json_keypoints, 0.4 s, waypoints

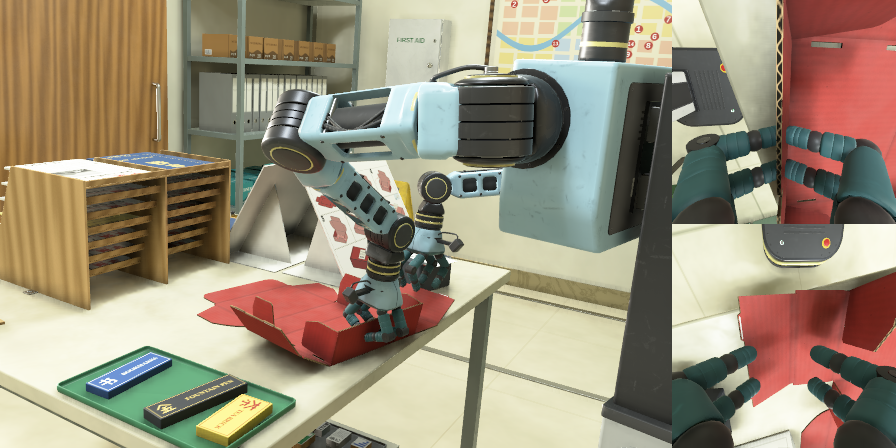R 465 -199 55, 0 13 -99, 3 99 13, 48, tips 19 -32 116, 19 32 115, -19 32 116, -19 -32 116. L 392 34 22, 11 0 -99, 99 -2 11, 0, tips 19 6 107, 19 -6 107, -19 -6 107, -19 6 107. Base. Camera -335 911 516, 67 -71 -23, -72 -70 5
{"right": {"points": [465.6, -214.6, 174.5, 464.4, -233.0, 51.2, 466.2, -165.8, 59.8], "thumb": [18.6, -32.4, 116.0], "index": [18.6, 31.7, 115.4], "middle": [-18.6, 31.6, 115.7], "ring": [-18.6, -32.1, 115.6]}, "left": {"points": [378.7, 34.4, 141.4, 401.7, 33.9, 23.2, 381.9, 34.3, 21.0], "thumb": [18.6, 6.5, 106.8], "index": [18.6, -5.8, 107.3], "middle": [-18.6, -6.2, 107.2], "ring": [-18.6, 6.1, 107.0]}, "base": [0.0, 0.0, 0.000]}

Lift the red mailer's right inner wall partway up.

{"right": {"points": [465.4, -242.1, 130.7, 465.1, -259.2, 5.9, 467.0, -183.5, 19.2], "thumb": [18.6, -36.4, 118.6], "index": [18.6, 36.3, 118.9], "middle": [-18.6, 36.2, 119.1], "ring": [-18.6, -37.1, 119.6]}, "left": {"points": [379.8, 34.5, 136.3, 402.2, 34.2, 18.0, 382.3, 34.6, 16.0], "thumb": [18.6, -1.6, 101.8], "index": [18.6, 10.0, 91.7], "middle": [-18.6, 9.7, 91.4], "ring": [-18.6, -8.9, 95.9]}}
